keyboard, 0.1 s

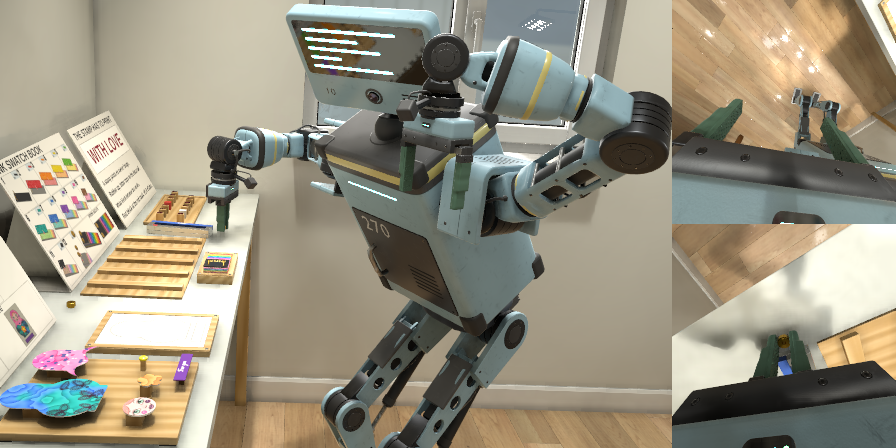R -272 546 1791, 0 100 -1, -20 -1 -98, 16. L 166 244 1053, 0 100 0, -57 0 82, 110. Base. Camera 1378, 2 28 96, 100 -7 0

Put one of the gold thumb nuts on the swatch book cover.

R> r11 x5
